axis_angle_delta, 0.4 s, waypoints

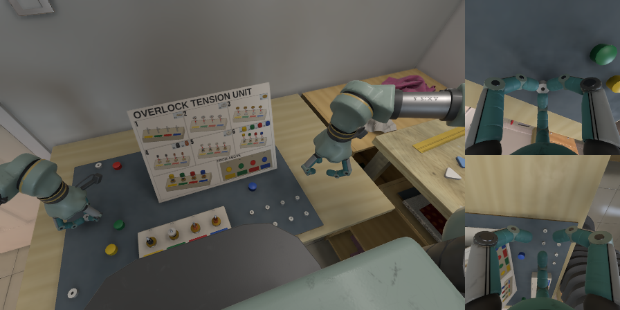R 358 -379 136, 0 0 -100, -91 42 0, 36, tips 0 -26 132, 23 13 133, -23 13 133. L 481 308 26, 0 0 -100, -49 -87 0, 15, tips 0 16 132, 13 -7 132, -14 -8 132. Base. Head -18 51. Camera 97 -24 659, 59 -20 -78, -32 -95 0

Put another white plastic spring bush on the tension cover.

right position: 0.0 0.0 0.0; thumb: 0.0 0.0 0.0; index: 0.0 -0.1 0.0; middle: 0.0 0.0 0.0
left position: -2.0 -5.0 6.8; gripper: 0.0; thumb: 0.0 -0.4 -0.2; index: -0.6 0.3 -0.4; middle: 0.6 0.3 -0.4
base: 0.0 0.0 0.0
